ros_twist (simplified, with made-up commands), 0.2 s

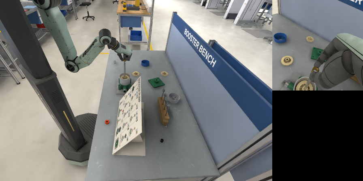R 384 -263 285, 20 24 -95, 80 -60 2, 4, tips 20 40 148, 21 73 150, 8 54 76, -14 52 68. Base. Camera -272 -892 808, 58 44 -68, 64 -77 4

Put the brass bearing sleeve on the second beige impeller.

twist: {linear: {x: 0.000, y: 0.004, z: -0.045}, angular: {x: 0.00, y: 0.00, z: 0.00}}
gripper: {position: 0.000}
thumb: {thumb_x: 0.000, thumb_y: 0.000, thumb_z: 0.000}
index: {index_x: 0.000, index_y: 0.000, index_z: 0.000}
middle: {middle_x: 0.000, middle_y: 0.000, middle_z: 0.000}
ring: {ring_x: 0.000, ring_y: 0.000, ring_z: 0.000}
cmd_vel: {linear: {x: 0.000, y: 0.000}, angular: {z: 0.00}}
